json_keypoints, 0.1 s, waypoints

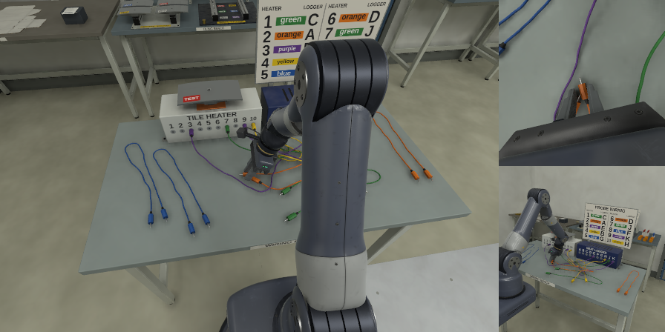R 503 82 17, 3 41 -91, 100 -7 0, 22. Base. Head -9 50. Camera 17 160 648, 63 -11 -77, -15 -99 1
{"arm": {"points": [500.4, 32.9, 127.1, 482.2, 83.2, 17.6, 524.6, 80.1, 17.4]}, "base": [0.0, 0.0, 0.000], "head": [-0.151, 0.879]}

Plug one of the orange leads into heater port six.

{"arm": {"points": [500.2, 32.2, 127.2, 482.1, 82.4, 17.6, 524.5, 79.3, 17.4]}, "base": [0.3, 0.3, -0.001], "head": [-0.152, 0.874]}
